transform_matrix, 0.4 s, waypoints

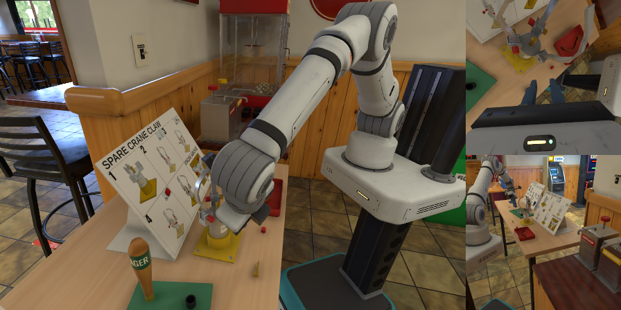R 585 184 1061, -26 -48 -84, -81 -36 46, 26. Base. Camera 751 558 1423, -29 -84 -46, -95 32 1
matrix: 0.528 -0.808 -0.260 0.585 -0.796 -0.364 -0.484 0.184 0.297 0.462 -0.836 1.061; gripper: 0.026
base: 0.000 0.000 0.000

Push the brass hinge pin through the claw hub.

matrix: 0.803 -0.553 -0.224 0.582 -0.595 -0.718 -0.362 0.191 0.039 0.424 -0.905 1.040
